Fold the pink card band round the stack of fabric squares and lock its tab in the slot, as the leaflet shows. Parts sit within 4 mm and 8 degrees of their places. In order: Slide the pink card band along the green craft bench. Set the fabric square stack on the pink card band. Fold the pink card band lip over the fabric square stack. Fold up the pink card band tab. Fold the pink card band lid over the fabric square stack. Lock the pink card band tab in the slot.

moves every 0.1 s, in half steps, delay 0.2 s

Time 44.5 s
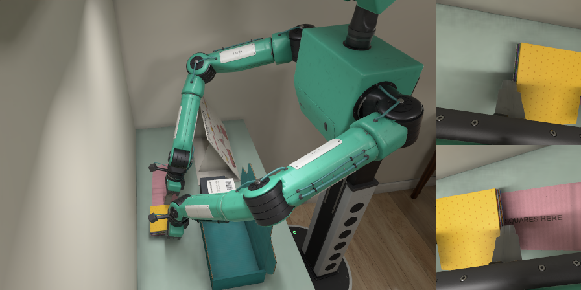C540 R451769476473593474481521596000e487656560 L456768440467593517493480598000e531658389

R488496568498502499500e508490547 L487496585502502501500
R494494544e504492527 L493496559
R499496524e504496515 L496496538
R502496505e501500503 L501496521
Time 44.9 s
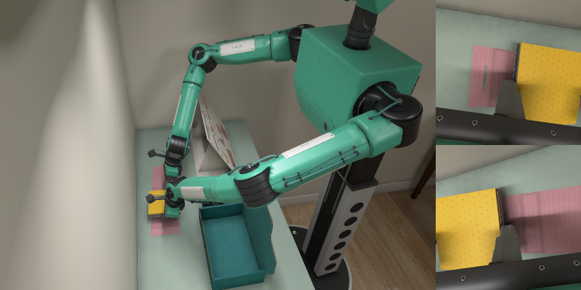C540 R447769494473593475483521596000e489653571 L451767458468593517495480598000e528660402

Re498500495
R504494493
hold
hold
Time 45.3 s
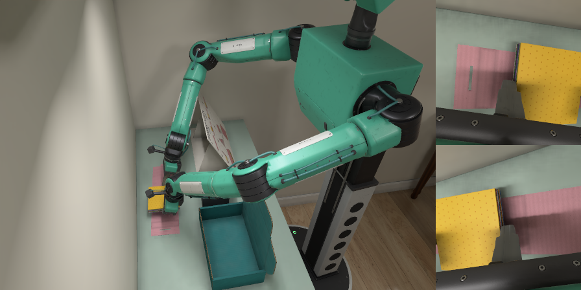C540 R446769497473593475483521596000e489653572 L451768461468593517495480598000e528661404

R506504492 L504504506
R507512490 L504512504
R508518488 L505518503503504499500
R508518488497502501500 L505518503
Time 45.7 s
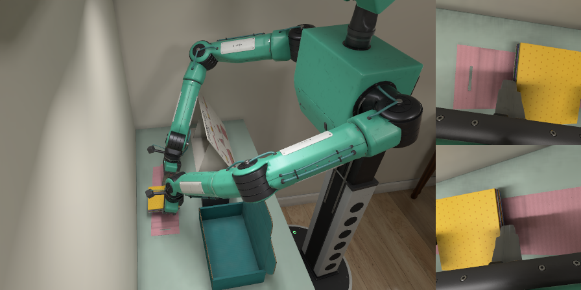C540 R447770497473593475483521596000e489654572 L451769461468593517495480598000e528662405

R508514488 L505516503
R507510490 L504510504
R505506494 L505506507
R504504496 L504504504
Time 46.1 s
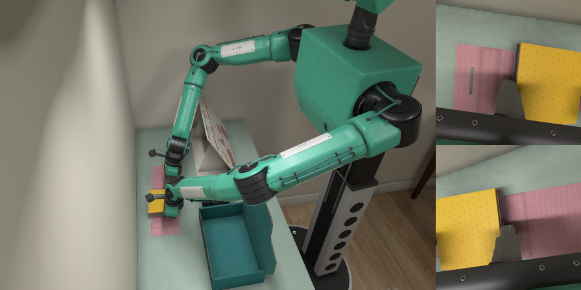C540 R447774496472593475484521596000e490657570 L451773460469593518496480598000e529666406

R503500504 L505500494
R502496514498498499500 L508496484
R499490524500496500500e499486511 L506490474502498501500
R497486528500496500500e498480513 L504486473
